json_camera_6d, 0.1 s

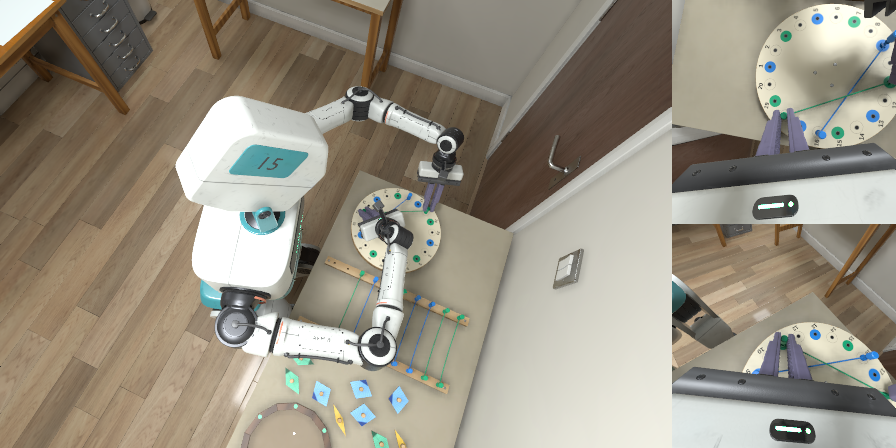R 95 -40 1235, -29 -30 91, 92 -36 17, 13. L 310 -57 1247, -6 70 71, -99 -12 3, 12. Base. Camera 1184, 5 -36 -93
{"right": {"position": [0.095, -0.040, 1.235], "rotation": [-0.275, -0.884, -0.379, 0.918, -0.358, 0.170], "gripper": 0.013}, "left": {"position": [0.310, -0.057, 1.247], "rotation": [-0.101, 0.706, -0.701, -0.993, -0.116, 0.026], "gripper": 0.012}, "base": [0.000, 0.000, 0.000]}

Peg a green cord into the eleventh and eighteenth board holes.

{"right": {"position": [0.096, -0.039, 1.233], "rotation": [-0.273, -0.887, -0.373, 0.918, -0.356, 0.176], "gripper": 0.029}, "left": {"position": [0.311, -0.058, 1.246], "rotation": [-0.101, 0.706, -0.701, -0.993, -0.116, 0.026], "gripper": 0.028}, "base": [0.000, 0.000, 0.000]}
